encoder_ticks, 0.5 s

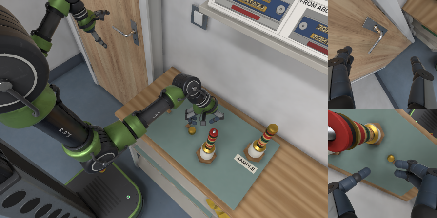R joints 8 1 96 -31 -69 -131, 517 -338 979, 2 -4 -100, -60 80 -4, 48, tips 0 -33 130, 12 32 131, -12 32 131. L joints 9 0 121 18 -116 28, 530 258 1118, 64 10 -76, -61 -53 -59, 126, tips 0 75 145, 12 -74 147, -12 -74 147. Torso joints 822. Base. Camera 80 -552 1775, 39 39 -83, 68 -73 -2
2135,2064,3145,1691,1268,561,48,0,-33,130,12,32,131,-12,32,131,2147,2045,3420,2251,733,2368,126,0,75,145,12,-74,147,-12,-74,147,822,0,0,2048

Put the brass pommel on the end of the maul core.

2095,2071,2988,1779,1478,430,47,0,-32,129,12,32,130,-12,32,131,2147,2046,3419,2251,734,2368,126,0,75,145,12,-74,147,-12,-74,147,822,0,0,2048
